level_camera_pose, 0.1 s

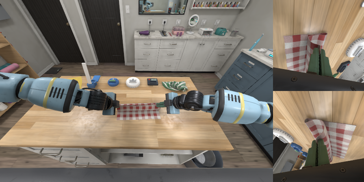R 139 483 360, -57 71 41, 0 50 -86, 2. L -116 472 347, 21 84 50, 0 -51 86, 2. Base. Head 0 45. Camera 1395, 0 71 71, 100 0 0
R535621340443571541500550414002 L471618337521584550500449586002 B500500500 E500500

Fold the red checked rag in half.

R535618343443574537500545411001 L471615340521587544500455589000
